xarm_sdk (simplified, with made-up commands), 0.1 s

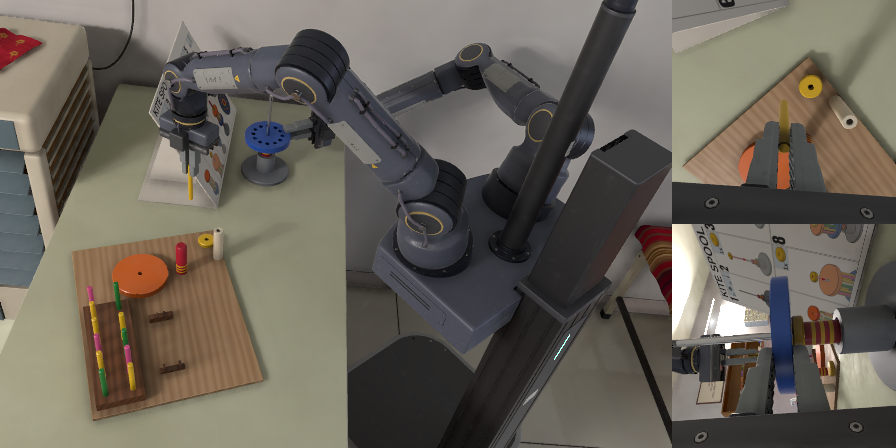R 577 110 110, 18 98 0, 1 0 -100, 14. L 488 442 199, 0 -1 -100, -92 -40 0, 8. Base. Camera -441 1001 1100, 49 -54 -69, -64 -75 14
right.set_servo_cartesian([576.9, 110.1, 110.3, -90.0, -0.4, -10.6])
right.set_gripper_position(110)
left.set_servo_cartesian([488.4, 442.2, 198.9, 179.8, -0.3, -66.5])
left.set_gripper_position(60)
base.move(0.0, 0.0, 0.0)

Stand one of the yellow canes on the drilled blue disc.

right.set_servo_cartesian([576.7, 110.2, 110.4, -90.0, -0.4, -10.7])
right.set_gripper_position(2)
left.set_servo_cartesian([519.1, 392.8, 210.1, 180.0, -0.4, -73.7])
left.set_gripper_position(0)
